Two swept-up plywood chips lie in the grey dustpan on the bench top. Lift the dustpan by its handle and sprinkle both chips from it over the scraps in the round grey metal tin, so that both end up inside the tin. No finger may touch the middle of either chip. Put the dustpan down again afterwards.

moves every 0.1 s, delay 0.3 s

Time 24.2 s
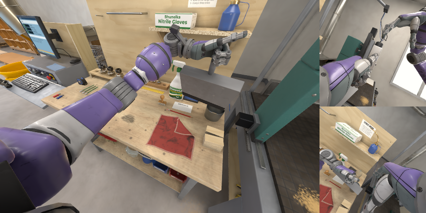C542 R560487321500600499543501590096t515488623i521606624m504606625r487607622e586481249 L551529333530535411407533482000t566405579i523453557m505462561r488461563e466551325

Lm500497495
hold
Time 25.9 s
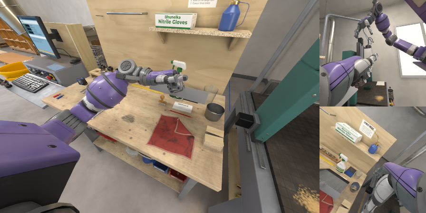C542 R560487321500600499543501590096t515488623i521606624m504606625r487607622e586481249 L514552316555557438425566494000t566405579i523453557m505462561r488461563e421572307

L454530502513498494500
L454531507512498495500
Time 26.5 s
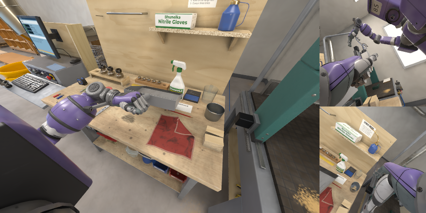C542 R560487321500600499543501590096t515488623i521606624m504606625r487607622e586481249 L486571314568562460436576510000t566405579i523453557m505462561r488461563e400577281

L461523527509498506500m500497494e496491508
L465518534508498510500e496484519
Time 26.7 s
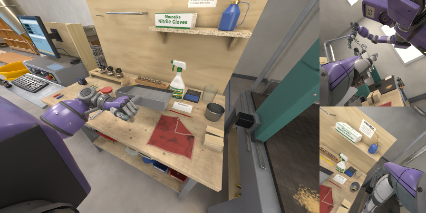C542 R560487321500600499543501590096t515488623i521606624m504606625r487607622e586481249 L476577317570563467438577514000t566405579i523453557m505462561r488462563e398578276

L470515538506498513500
L473516538505498515500
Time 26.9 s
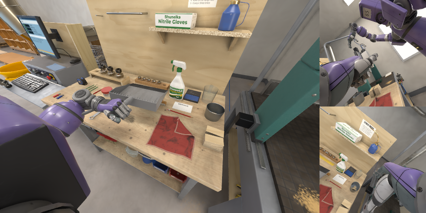C542 R560487321500600499543501590096t515488623i521606624m504606625r487607622e586481249 L468583321569566472436575517000t566405579i523453557m505462561r488462563e397578274

L479521532504498513500
L485529522504498509500
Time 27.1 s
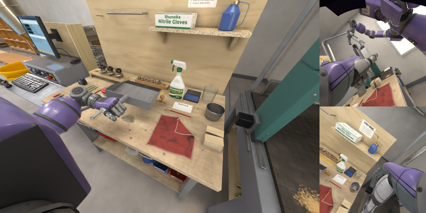C542 R560487321500600499543501590096t515488623i521606624m504606625r487607622e586481249 L461587328564573476430569520000t566405579i523453557m505462560r488462563e396575277

L492536512503499505500
L497538504
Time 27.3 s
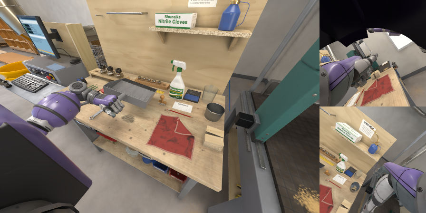C542 R560487321500600499543501590096t515488623i521606624m504606625r487607622e586481249 L455590336557579478423561520000t566405579i523453557m505462560r488462563e396571283

L500536501
L500532500502501500500
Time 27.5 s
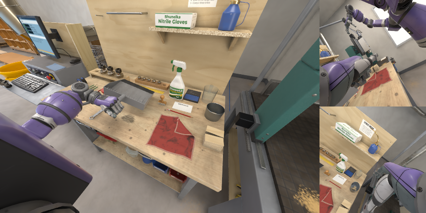C542 R560487321500600499543501590096t515488623i521606624m504606625r487607622e586481249 L452597340553582480420556520000t566405579i523454557m505462560r488462563e398570286

L500524500502502500500
L500518499501502501500
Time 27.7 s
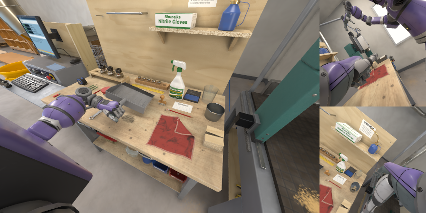C542 R560487321500600499543501590096t515488623i521606624m504606625r487607622e586481249 L452606341552583479420556520000t566405579i523454557m505462560r488462563e400573287

L500515499501502501500
L500514499500503501500
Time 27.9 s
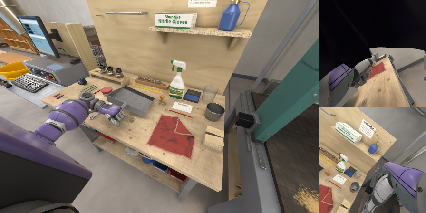C542 R560487321500600499543501590096t515488623i521606624m504606625r487607622e586481249 L452612341552582479420556521000t566405579i523454557m505462560r488462563e403576288

L501514499
L501514499499503502500
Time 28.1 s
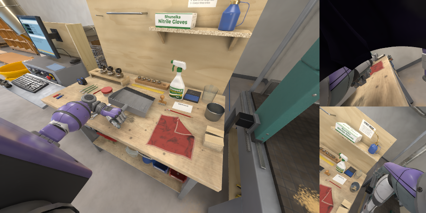C542 R560487321500600499543501590096t515488623i521606624m504606625r487607622e586481249 L452616340552583479420556522000t566405579i523453557m505462560r488461562e405577289

L500513499
L500511499500502502500i500499497m500497495r500498496
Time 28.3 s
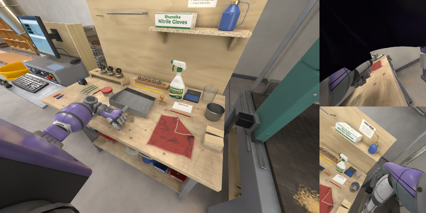C542 R560487321500600499543501590096t515488623i521606624m504606625r487607622e586481249 L452618340552582478421556524000t566405579i523453558m505462560r488461562e407578290

L501509499500502502500i500500499m500499499r500499499
L501506500
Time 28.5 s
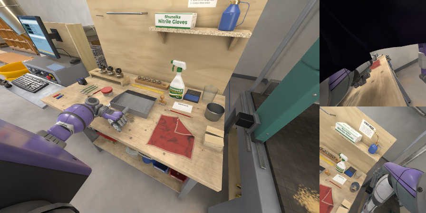C542 R560487321500600499543501590096t515488623i521606624m504606625r487607622e586481249 L452621340551583476421556525000t566405579i523453558m505462560r488461562e408579291

Li500499498m500498498
Li500499499m500499499r500499499
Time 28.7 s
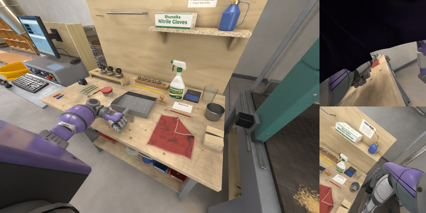C542 R560487321500600499543501590096t515488623i521606624m504606625r487607622e586481249 L452623340551582476421556525000t566405579i523453559m505462561r488461562e409579292

L500500500i500500495m500498493r500498494
hold
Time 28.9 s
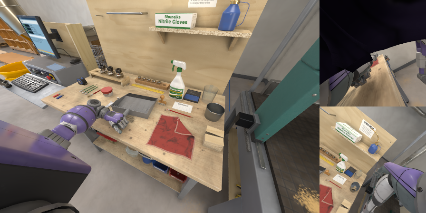C542 R560487321500600499543501590096t515488623i521606624m504606625r487607622e586481249 L452624340551583475421556525000t566405579i523453560m505462563r488460563e410579292

L500500500499500501500i501500496m500499494r500499495
Li500502505m500498507r501498506
Li499494528m500485531r500488526
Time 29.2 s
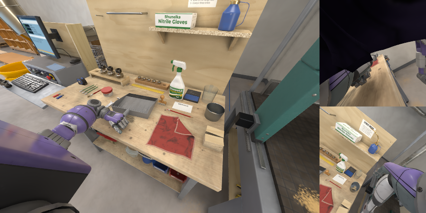C542 R560487321500600499543501590096t515488623i521606624m504606625r487607622e586481249 L452624340550583475421556526000t566405579i523453560m505461563r488460564e410579292

Li500477540m500465543r499471537
Lt499500500m498469531r498476527
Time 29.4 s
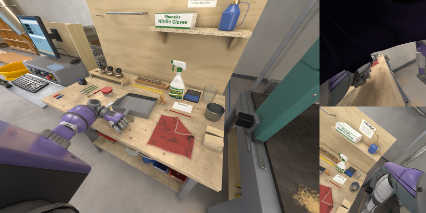C542 R560487321500600499543501590096t515488623i521606624m504606625r487607622e586481249 L452624340550583475421556525000t566405579i523453559m505462562r488461562e410579293

Lt499500501i500480514m499477514r498484512
Lt499500501i501491504m501490504r500491504
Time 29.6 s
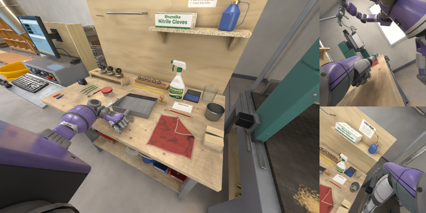C542 R560487321500600499543501590096t515488623i521606624m504606625r487607622e586481249 L452624340550583474421556525000t566405579i524455568m507459573r490458572e411579293

hold
L500500500t499500500i501493503m500493504r500492504
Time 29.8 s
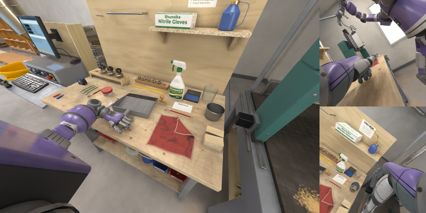C542 R560487321500600499543501590096t515488623i521606624m504606625r487607622e586481249 L452624340550583474421555525000t565404579i521436598m504434603r487438598e410579293

L500497500i501492503m500491504r500491504
L500492500e495495500
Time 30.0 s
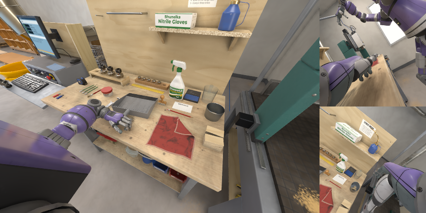C542 R560487321500600499543501590096t515488623i521606624m504606625r487607622e586481249 L452624340549583474420555525000t565405580i522429601m504426606r487433601e410579293

L500484500i500497501
L500477500
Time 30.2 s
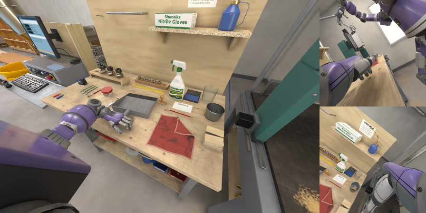C542 R560487321500600499543501590096t515488623i521606624m504606625r487607622e586481249 L452624340549583474420555525000t564404580i523426602m505423608r487428603e410579293

L500470500
L500463501
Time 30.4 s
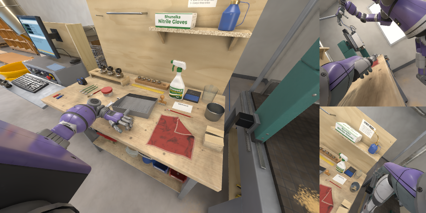C542 R560487321500600499543501590096t515488623i521606624m504606625r487607622e586481249 L452623340549583474420555525000t564404580i523421604m505417611r487422605e409579292

L500457501
L501454500
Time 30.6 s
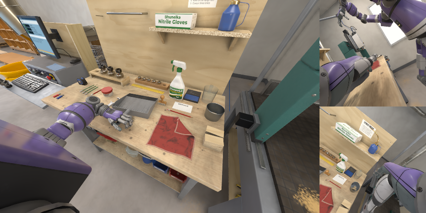C542 R560487321500600499543501590096t515488623i521606624m504606625r487607622e586481249 L452618340549583474420555525000t564405580i523420605m505416611r487421606e407577292

L501456500e487483501
L500460500
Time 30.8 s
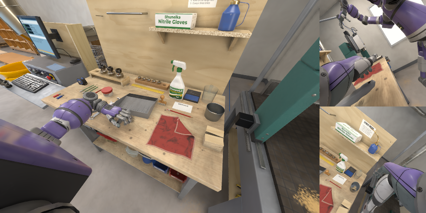C542 R560487321500600499543501590096t515488623i521606624m504606625r487607622e586481249 L452611340549583475420555525000t564405580i523420605m505416611r487421606e405575291

L500469500
L500480500
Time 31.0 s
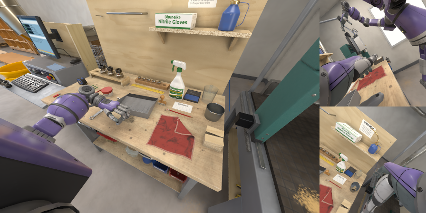C542 R560487321500600499543501590096t515488623i521606624m504606625r487607622e586481249 L452601340549583475420555525000t564405580i523420605m505416611r487421606e402572291

L500491500
hold
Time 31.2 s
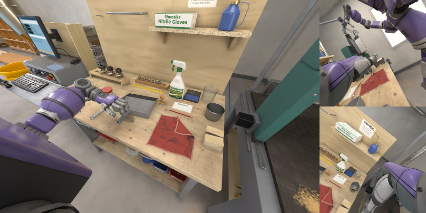C542 R560487321500600499543501590096t515488623i521606624m504606625r487607622e586481249 L452592340549583475420555525000t564405580i523420605m505416611r487421606e399568291

hold
hold
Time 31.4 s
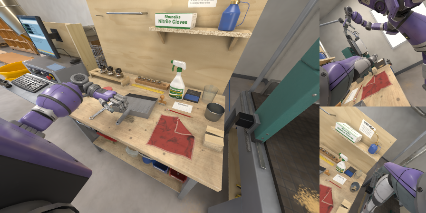C542 R560487321500600499543501590096t515488623i521606624m504606625r487607622e586481249 L452588340549583474420555525000t564405580i523420605m505416611r487421606e398566291

hold
hold
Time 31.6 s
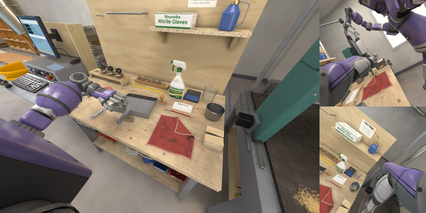C542 R560487321500600499543501590096t515488623i521606624m504606625r487607622e586481249 L452587340549583474420555525000t564405580i523420605m505416611r487421606e398566291

hold
hold
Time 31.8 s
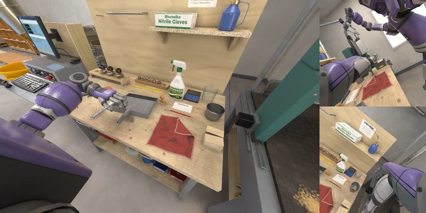C542 R560487321500600499543501590096t515488623i521606624m504606625r487607622e586481249 L452587340550583474421555525000t564405580i523420605m505416611r487421606e398566291

hold
hold
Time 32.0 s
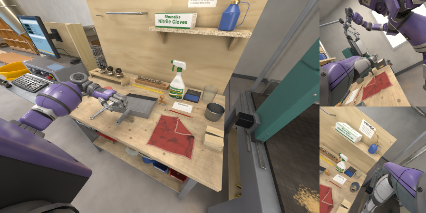C542 R560487321500600499543501590096t515488623i521606624m504606625r487607622e586481249 L452587340550583474421555525000t564405580i523420605m505416611r487421606e398566291

hold
hold
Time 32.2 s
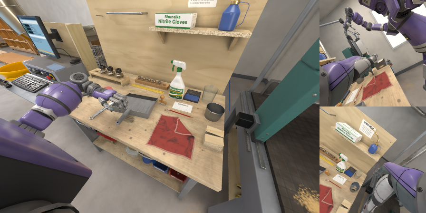C542 R560487321500600499543501590096t515488623i521606624m504606625r487607622e586481249 L452587340550583474421555525000t564405580i523420605m505416611r487421606e398566291

done
